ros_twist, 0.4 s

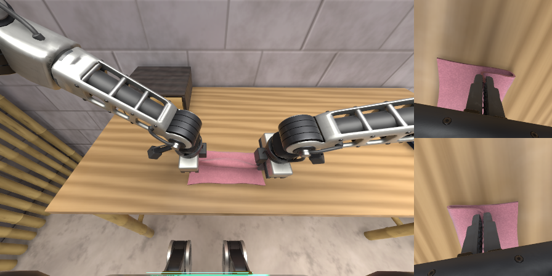R 351 -175 841, 25 0 -97, -97 -1 -25, 4. L 368 46 841, 26 0 -96, 96 1 26, 4. Base. Head 0 48. Camera 119 0 1234, 67 0 -74, 0 -100 0

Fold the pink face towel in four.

right_twist: {linear: {x: -0.035, y: 0.001, z: -0.037}, angular: {x: 0.00, y: -0.12, z: 0.00}}
right_gripper: {position: 0.007}
left_twist: {linear: {x: -0.026, y: 0.000, z: -0.030}, angular: {x: 0.00, y: -0.11, z: 0.00}}
left_gripper: {position: 0.001}
cmd_vel: {linear: {x: 0.000, y: 0.000}, angular: {z: 0.000}}
head: {pan: 0.00, tilt: 0.00}
